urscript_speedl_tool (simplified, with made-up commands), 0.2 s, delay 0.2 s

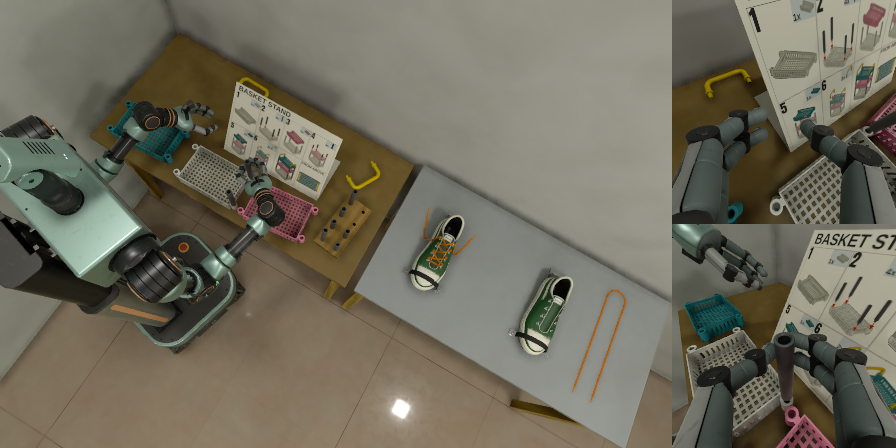R -171 1426 625, -39 35 85, 91 -1 42, 12, tips 0 -15 144, 12 14 146, -12 15 146. L -307 1416 783, 69 64 33, 43 0 -90, 34, tips 0 26 146, 12 -25 146, -12 -25 147. Base. Camera 1607, 9 96 28, 100 -9 0

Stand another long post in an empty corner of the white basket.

right: speedl(in_tool([-0.039, -0.001, 0.015, 0.00, 0.00, 0.00]), a=5)
right: rq_move(255)
right: set_thumb([0.000, 0.000, 0.000])
right: set_index([0.000, 0.000, 0.000])
right: set_middle([0.000, 0.000, 0.000])
left: speedl(in_tool([0.000, 0.000, 0.000, 0.00, 0.00, 0.00]), a=5)
left: rq_move(187)
left: set_thumb([0.000, 0.000, 0.000])
left: set_index([0.000, 0.000, 0.000])
left: set_middle([0.000, 0.000, 0.000])
set_base([0.000, 0.000, 0.00])
